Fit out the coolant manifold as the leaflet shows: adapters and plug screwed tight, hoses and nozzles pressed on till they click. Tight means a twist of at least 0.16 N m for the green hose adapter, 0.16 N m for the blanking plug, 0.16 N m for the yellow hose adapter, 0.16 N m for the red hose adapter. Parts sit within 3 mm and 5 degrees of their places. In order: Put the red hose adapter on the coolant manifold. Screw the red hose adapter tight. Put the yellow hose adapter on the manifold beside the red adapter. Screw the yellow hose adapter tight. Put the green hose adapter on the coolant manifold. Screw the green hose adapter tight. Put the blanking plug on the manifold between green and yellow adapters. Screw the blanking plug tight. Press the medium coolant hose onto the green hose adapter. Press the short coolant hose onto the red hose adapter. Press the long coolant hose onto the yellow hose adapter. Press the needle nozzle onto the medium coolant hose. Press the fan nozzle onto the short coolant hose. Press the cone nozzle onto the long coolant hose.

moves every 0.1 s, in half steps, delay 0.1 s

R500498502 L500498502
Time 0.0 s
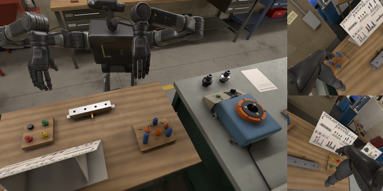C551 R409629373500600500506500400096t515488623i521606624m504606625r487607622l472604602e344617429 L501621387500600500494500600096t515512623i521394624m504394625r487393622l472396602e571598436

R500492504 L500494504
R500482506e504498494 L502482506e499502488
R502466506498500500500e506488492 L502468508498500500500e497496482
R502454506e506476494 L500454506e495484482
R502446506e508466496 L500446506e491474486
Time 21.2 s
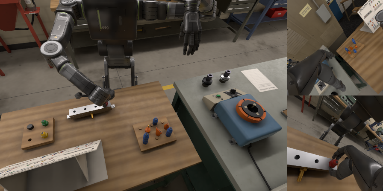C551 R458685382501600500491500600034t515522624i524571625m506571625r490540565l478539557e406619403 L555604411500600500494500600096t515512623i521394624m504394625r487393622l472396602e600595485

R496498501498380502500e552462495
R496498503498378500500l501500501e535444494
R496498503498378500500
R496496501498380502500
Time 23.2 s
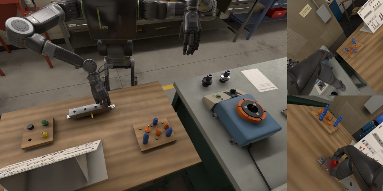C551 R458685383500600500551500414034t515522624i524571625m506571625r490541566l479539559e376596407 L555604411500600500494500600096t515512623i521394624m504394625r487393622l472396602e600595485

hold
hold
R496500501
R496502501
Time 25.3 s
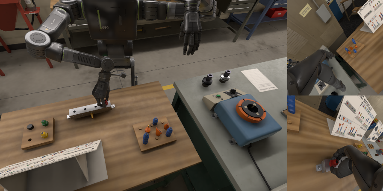C551 R458685383501600500457501410020t515529624i524565625m506564625r490541561l479540555e392607403 L555604411500600500494500600096t515512623i521394624m504394625r487393622l472396602e600595485

R500500500500618502500t503524491i498487496l500500498e586520495
R500500500500616502500t503522492i498488496m499489496r499501497l500500498e584478494
R500498500500616502500t503521493m499490496l500501498e576470495
R500498500500618500500i498489497e559484500
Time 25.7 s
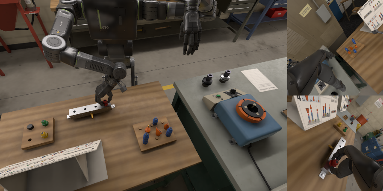C551 R458685383500600500405500468020t515529624i524565625m506564625r490541558l479540552e408611402 L555604411500600500494500600096t515512623i521394624m504394625r487393622l472396602e600595485

R498498500500618500500t503520494r500501499l500501499e541498503
R498498498500616500500m500491497r500502499e529504503
R498498498500616500500
R498498498500614498500
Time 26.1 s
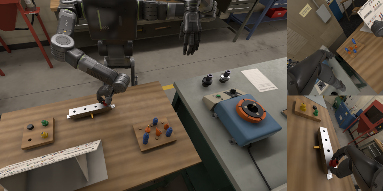C551 R458685382500600500411500545020t515529624i524565626m506564625r490542556l478541551e417609402 L555604411500600500494500600096t515512623i521394624m504394625r487393622l472396602e600595484

R496500499500616498500t503519494i498490497m500491496
R496500499500616500500t503518495
R496500501500616500500t502517495m500492497
R496500501500616500500
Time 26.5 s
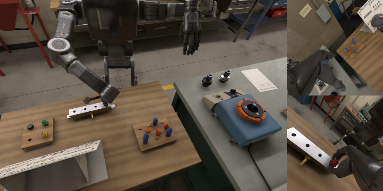C551 R458685382500600500469500595021t515529624i524565626m506564625r490543556l478541551e413614402 L555604411500600500494500600096t515512623i521394624m504394625r487393622l472396602e600596484

R496500501500618498500i498491497
R494500501500618498500
R494500501500616498500t503517495
R494500501500614500500t503518494i498490497
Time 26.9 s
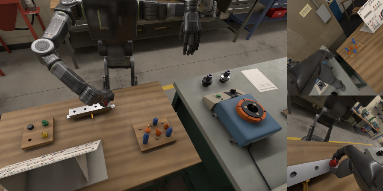C551 R458685382500600500546500589021t515529624i524565625m506564625r490543556l478541551e395617404 L555604411500600500494500600096t515512623i521394624m504394625r487393622l472396602e600596484

R496500503498616500500t503520494i498489497m500491496
R496500503498612500500m500490496
R496498503498594498500t502521493i498488496
R496498503500566498500
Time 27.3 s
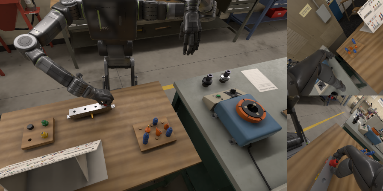C551 R457685382499600501595501532020t516529624i524565626m506564625r490543556l478541551e375616409 L555604411500600500494500600096t515512623i521394624m504394625r487393622l472396602e600596485

R496498503500534498500
R498498502
Rt503521493m499490496
hold
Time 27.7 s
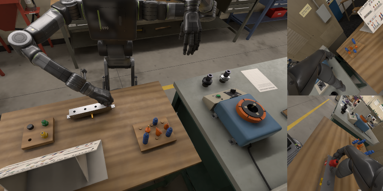C551 R457685382500600501600500510020t515529624i524565625m506564625r490543556l478541551e369614412 L555604411500600500494500600096t515512623i521394624m504394625r487393622l472396602e600596485

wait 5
R500498502t501511497i499494498m500495498
Rt499500500i500499500m500499500
R501498504498498500500t500499500i500501500m500501500
R500498502498496500500t500499500i500502500m500502500
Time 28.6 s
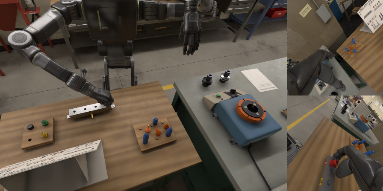C551 R457685382500600501599500510022t515528624i524565625m506564625r490543556l478541551e369614412 L555604411500600500494500600096t515512623i521394624m504394625r487393622l472396602e600596485

R498498502500492500500t501499500i500503500m500503500
R498498502502482500500t501499500i500503500m500503500
R498500500500448500500t500496500i500504500m500505500r500499504l500500502
R500500500500412500500l500499503
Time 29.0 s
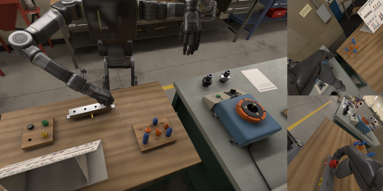C551 R457685382500600500599500516027t515526625i524568625m506567625r490543556l478541551e370614411 L555604411500600500494500600096t515512623i521394624m504394625r487393622l472396602e600596485

R500498500500390498500m501503500r500498507
R500498500500386500500t500499500l501498505
R500498500500384500500r500500503l500499503
R500498502500384500500r500500502l500500503
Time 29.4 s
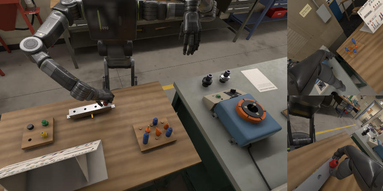C551 R458685382501600500568500573034t515522625i524571625m506571625r490541563l478540555e384618406 L555604411500600500494500600096t515512623i521394624m504394625r487393622l472396602e600596485

R498496502500384500500r500500502l500500502
R496498501498384502500
R498498500498384502500
R498498502498384502500r500499501l501500501
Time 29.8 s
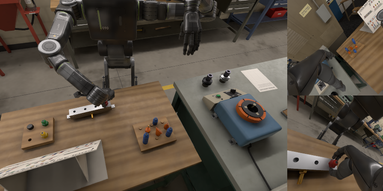C551 R458685382501600500497500600034t515522625i524571625m507571625r490541565l478539558e405617403 L555604411500600500494500600096t515512623i521394624m504394625r487393622l472396602e600596484

R498498502498386502500
R496498501498384502500
R496498501498384500500
R496496501498386500500
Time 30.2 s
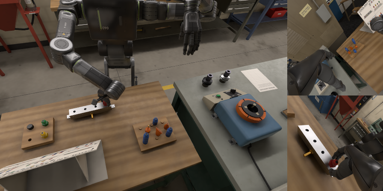C551 R458685382501600501427500569034t515522625i524571625m507571625r490540566l479539559e416613402 L555604411500600500494500600096t515512623i521394624m504394625r487393622l472396602e600596484

R496498503498386500500
R498498502498386500500
R498498502500386500500
R498498502500386500500
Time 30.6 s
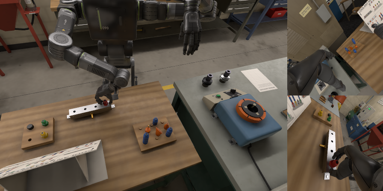C551 R458685382500600500400500498034t515522625i524571625m507571625r490540566l479539559e415606402 L555604411500600500494500600096t515512623i521394624m504394625r487393622l472396602e600596484

R496498503500386500500
R496498503500386500500e439474500
R496498503500386500500e416500504
R496500501500386500500
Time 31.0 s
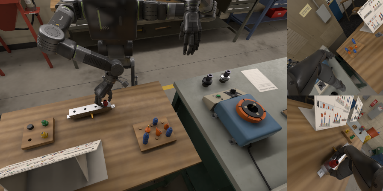C551 R458685383500600500431500428034t515522625i524571625m507571625r490540566l479539559e407599401 L555604411500600500494500600096t515512623i521394624m504394625r487393622l472396602e600596484

R496498501500386498500
R498498500500386498500
R498498500500386498500
R498498500500390498500e406498530
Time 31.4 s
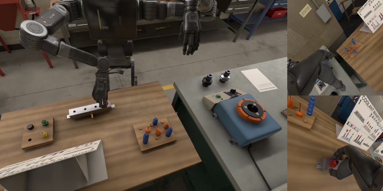C551 R458685383500600501501501400034t515522625i524571625m507571625r490540566l479539559e390595403 L555604411500600500494500600096t515512623i521394624m504394625r487393622l472396602e600595485

R496496499500410498500e414522531
R495498497500436498500e437528525 Le500500500
R497498494500466498500
R498504498
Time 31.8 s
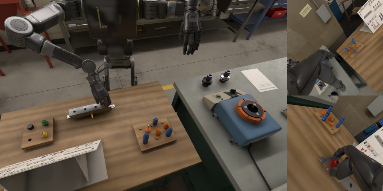C551 R458684383500600500560500420034t515522625i524571625m507571625r490540566l479539559e374596408 L555604411500600500494500600096t515512623i521394624m504394625r487393622l472396602e600594485

R500494498500498498500
hold
hold
R496500499t500506500i500495500m500495500
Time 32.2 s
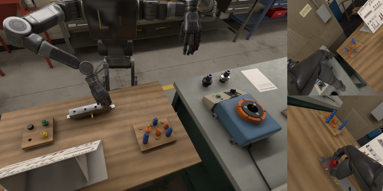C551 R458685383500600500565500424034t515522625i524571625m507571625r490540566l479539559e373597408 L555604411500600500494500600096t515512623i521394624m504394625r487393622l472396602e600595485

R498500498500502500500
R498500498t500506500i500495500m500495500
R500498500500504500500t500505500i500495500m500495500
R498498500500506500500t501508498i500497499m500497499
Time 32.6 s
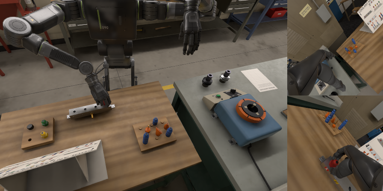C551 R457685382500600500564500423025t515526625i524566625m507566625r490540566l479539559e373597408 L555604411500600500494500600096t515512623i521394624m504394625r487393622l472396602e600595485

R498498500500512500500t502523492i499490497m499491496r500500498l500500498
R498498500500526500500t504535485i498484494m499485492r500500497
R500498500500544500500t504531487i498486495m499486494l501500497
R502498500500574500500t504530488i497484495r500500497
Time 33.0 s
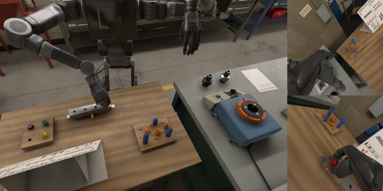C551 R457685382500600500557500418020t514529624i524565625m506564625r490540564l479539558e374598408 L555604411500600500494500600096t515512623i521394624m504394625r487393622l472396602e600595485

R502498500500602500500t505529489i497485495r500500497l501500498
R502498500500618500500t505527489i497486495m500488495l500500498
R502498500500622500500t504525491i498487496m500489496r500500497l500500498
R502498500498624500500t504523492i498489496m500491496l500500498
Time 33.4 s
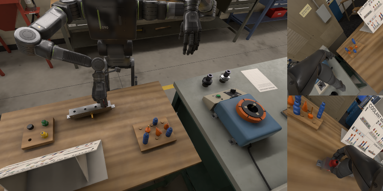C551 R457685383500600501500501400019t514529624i524564625m506563624r490540561l479540555e383607405 L555604411500600500494500600096t515512623i521394624m504394625r487393622l472396602e600595485

R504498499498622502500t504522493i499490497m500492497r500501497l500501498
R502498500500624502500t504520494l500501498e594530492
R502498498502622500500r500501498e590492491
R502498498500622500500t504519494i498490497r500501498l500501499e588462491
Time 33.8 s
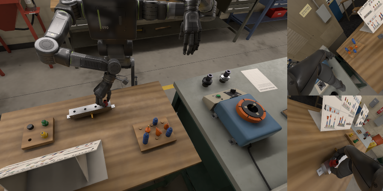C551 R458685383500600500427500432020t514529624i524564625m506564625r490540558l479540553e401616403 L555604411500600500494500600096t515512623i521394624m504394625r487393622l472396602e600595485

R502498498500622502500l500501499e581456496
R501498496500622502500r499501499e561478502
R501498496500622500500t504521493i498489497r499502499e541496503
R499498496500622500500t505522493m499490496
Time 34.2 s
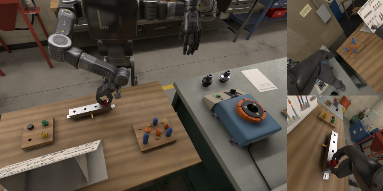C551 R458685382500600500400500507020t514529624i524565625m506564625r490541556l478541551e416609402 L555604411500600500494500600096t515512623i521394624m504394625r487393622l472396602e600595485

R499498496500622498500i498488496
R499498496500622498500i498487496m500489496
R497498496500622500500
R497498496500622500500t502520493m500490496
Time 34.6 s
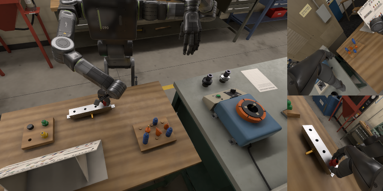C551 R458685382500600500437500577019t516531624i524566625m506564625r490543556l478542551e416614403 L555604411500600500494500600096t515512623i521394624m504394625r487393622l472396602e600595484

R495498497500622500500
R496498499500622498500t501519494
R496498499500622498500
R496498499500624498500
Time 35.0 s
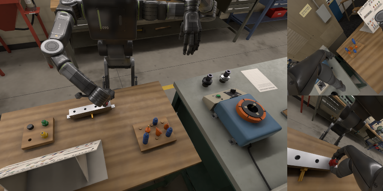C551 R458685382500600500513500599019t516530624i524566625m506564625r490543556l478542551e403617403 L555604411500600500494500600096t515512623i521394624m504394625r487393622l472396602e600595484

R496498501500624500500
R496498501500624500500
R496498501500618498500t501518494m500492497
R496498501500596498500
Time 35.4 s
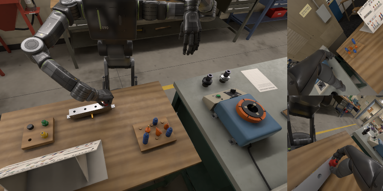C551 R458685382499600500582501558019t516530624i524565625m506563625r490543556l478542551e380618408 L555604411500600500494500600096t515512623i521394624m504394625r487393622l472396602e600596485

R498498502500566498500t500516495i498489497m500494498
R500498500500536498500t500514496i498490497m500495498
Rt500513496i498492497m500496498
R500498500
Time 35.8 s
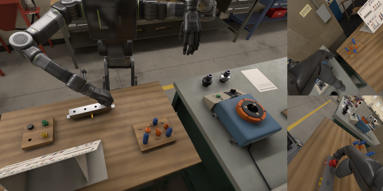C551 R457685382500600500599500511020t515529624i524565625m506563625r490543556l478542551e369615412 L555604411500600500494500600096t515512623i521394624m504394625r487393622l472396602e600596485

Rt501516495i499491497m500495498
Rt501521493i499489497m500493497
Rt501511498i499494499m500496499
R500498500500498500500t500499500i499500500m499500500
Ri499501500m500501500
R500498500500496500500t500498500i500502500m500502500
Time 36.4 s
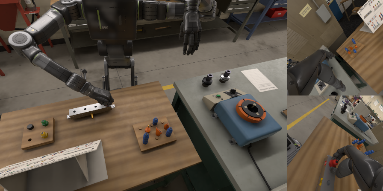C551 R457685382501600500600499510021t515528625i524565625m506563625r490543556l478542551e369615412 L555604411500600500494500600096t515512623i521394624m504394625r487393622l472396602e600596485

R498498500500494500500t500499500i500502500m500503500
R498498502500490500500t500498500i500503500m500503500
R498500502500466500500t500496500i500504500m500506500r500499504l500499501e521518492
R498500500500426500500l501498505
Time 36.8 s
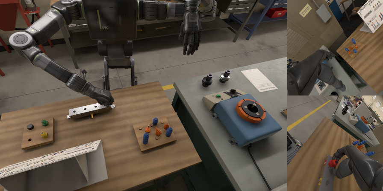C551 R458685382500600500599500514026t515526625i523568625m506566625r490543556l478542551e369615412 L555604411500600500494500600096t515512623i521394624m504394625r487393622l472396602e600596485

R500500500500394500500r500498507l500499504
R502498500500380500500l500499503
R502498500500378500500r500501503l500500502
R500498500500378500500r500500502
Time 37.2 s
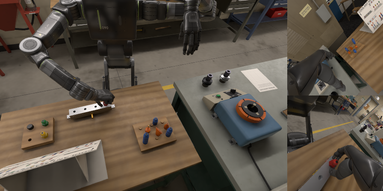C551 R458685382500600500573500568034t515522625i523571625m506571625r490541563l478540555e383619407 L555604411500600500494500600096t515512623i521394624m504394625r487393622l472396602e600596485

R498496502500378500500r500500502l501500502
R496496503498378500500
R496496503498378502500l500500502
R498498502498378502500r500499501
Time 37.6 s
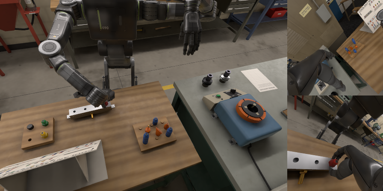C551 R458685382502600500500500600034t515522625i523571625m506571625r490541565l479540558e405618403 L555604411500600500494500600096t515512623i521394624m504394625r487393622l472396602e600596484

R498498502498378502500
R498498502498380502500
R498496500498378500500l501499501
R496498501498378500500
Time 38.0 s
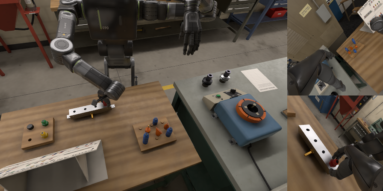C551 R458685382501600500427500568034t515522625i523571625m506571625r490540566l478540559e416614403 L555604411500600500494500600096t515512623i521394624m504394625r487393622l472396602e600596484

R496498503498378500500
R496498503498380500500
R498498502500378500500
R496498503500380500500e461462496
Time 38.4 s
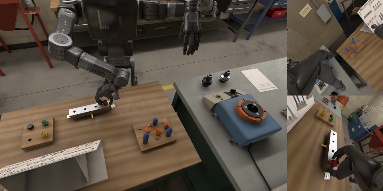C551 R458685382501600500400501493034t515522625i523571625m506571625r490540566l479539560e415607402 L555604411500600500494500600096t515512623i521394624m504394625r487393622l472396602e600595484

R496498503500380500500
R496498503500380500500e429484502
R496498501500380500500
R496500501500380498500
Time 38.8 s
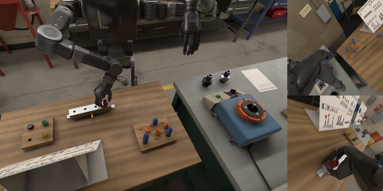C551 R458685382500600501438500422034t515522625i523571625m506571625r490540566l479539560e404600401 L555604411500600500494500600096t515512623i521394624m504394625r487393622l472396602e600595484

R498498500498382498500
R498498500500380498500
R498496500500394498500e415486525
R496496499500420498500e423514525
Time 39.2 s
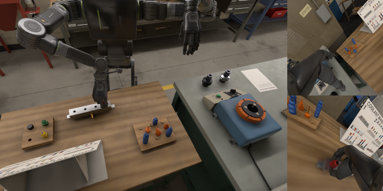C551 R458685382500600500515500401034t515522625i523571625m506571625r490540566l479539560e388594404 L555604411500600500494500600096t515512623i521394624m504394625r487393622l472396602e600595485

R496498499500450498500e448520517
R497498496500478498500 Le500500502
Re490508504
hold
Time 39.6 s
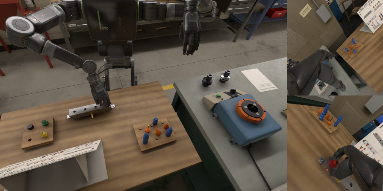C551 R458685382500600500553500415034t515522625i523571625m506571625r490540566l479539560e377595407 L555604411500600500494500600096t515512623i521394624m504394625r487393622l472396602e600596484

hold
R496502501500500500500
hold
Rt500504500i500497500m500498500
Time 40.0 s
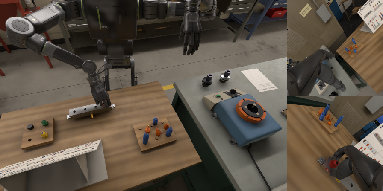C551 R458685382500600500552500415034t515522625i523571625m506571625r490540566l479539560e376596407 L555604411500600500494500600096t515512623i521394624m504394625r487393622l472396602e600595485

R497498505t500506500i500495500m500496500
R495498507500502500500
Rt500505500i500495500m501496500
R498498502500504500500t500505500i500499500m501496500
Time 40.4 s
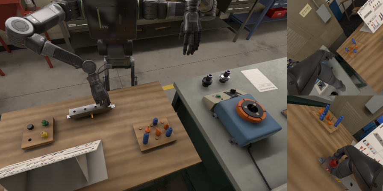C551 R457685383500600500552500415026t515527625i524567625m506568625r490540566l479539560e376596407 L555604411500600500494500600096t515512623i521394624m504394625r487393622l472396602e600595485

R498500502500506500500m500496501
R498500502500510500500t501508498i499495499m500497499
R498500502500524500500t503522492i498488496m499491496r500500498l500500498
R498500502500544500500t504531487i498483494m499486493r500500497l501500497
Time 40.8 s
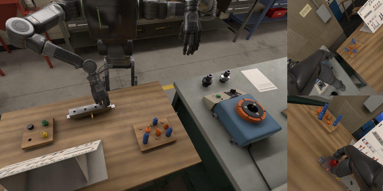C551 R457685383500600500549500413023t515529625i524567626m506566626r490540566l479539560e376597407 L555604411500600500494500600096t515512623i521394624m504394625r487393622l472396602e600595485

R500500502500574500500t503522492i499487496m499490496
R500498502500600500500t502518494i499489497m500492497r500500497l501501497
R500498500500614500500r500500497
R500498500500618500500t503521493i498488497m500491496l500500498
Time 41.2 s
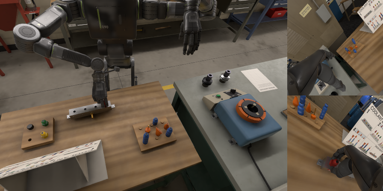C551 R457685383500600500506500400020t515530624i525565625m506565625r490540563l479539557e384603405 L555604411500600500494500600096t515512623i521394624m504394625r487393622l472396602e600595485

R500498500500618502500t503523491i497487496m500490495r500500497l500500498
R500498500500618502500t503524491m499489495l500500498
R500500502500618502500m499490496r500501497l500501498e586518495
R498498502500616500500l500501498e582486494
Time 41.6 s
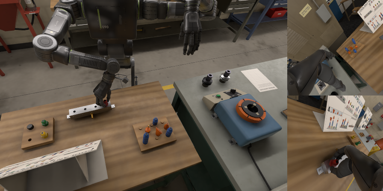C551 R458685383500600500433500426020t515530624i524565625m506565624r490540560l479540554e400613403 L555604411500600500494500600096t515512623i521394624m504394625r487393622l472396602e600595485

R498498500500616500500i498486496r500501498e574472496
R498498500500616500500e559482500
R498498500500618500500t503524491m500490496r500501499l500501499e547490502
R498498500502618500500
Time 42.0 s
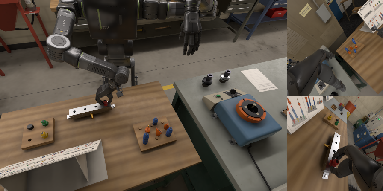C551 R458685382500600500400500496020t515530624i524565625m505565624r490540557l478541552e414610402 L555604411500600500494500600096t515512623i521394624m504394625r487393622l472396602e600595485

R496498501502616500500
R496498503502616500500i498487496r499501499
R496498503500616500500
R496498503500618498500t503523492r500502499e457518499
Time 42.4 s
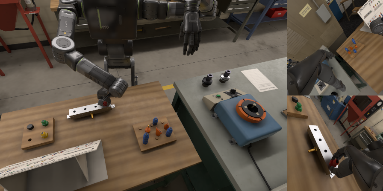C551 R458685382500600500427500569020t515530624i524565625m506565624r490541557l478542551e417613403 L555604411500600500494500600096t515512623i521394624m504394625r487393622l472396602e600595485

R496498503500616498500
R496498503500616498500
R496498503500616498500
R496498503500618498500i498488496m500492497
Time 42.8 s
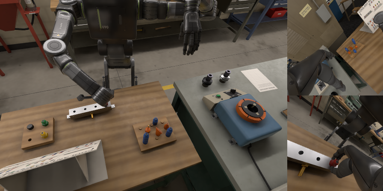C551 R458686382500600500498500600020t515530624i524565625m506564624r490543556l478542551e406617403 L555604411500600500494500600096t515512623i521394624m504394625r487393622l472396602e600595485

R496498503500616498500e385518526
R497498505498616498500
R497498505498618498500
R497498505500614498500
